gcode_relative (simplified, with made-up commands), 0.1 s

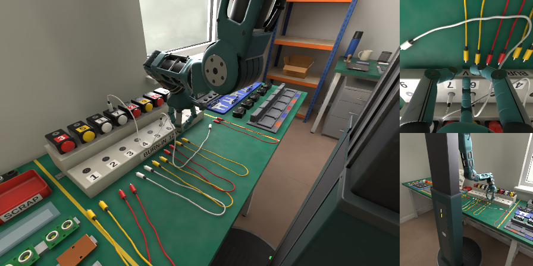R 383 -118 63, 6 0 -100, 47 88 3, 19, tips 0 -18 152, 15 9 152, -15 9 152. Base. Camera -12 304 442, 48 -66 -58, -80 -60 2

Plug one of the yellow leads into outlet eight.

G91 G1 X0.3 Y0.1 Z0.3 A0.0 B0.0 C0.0 S19.0
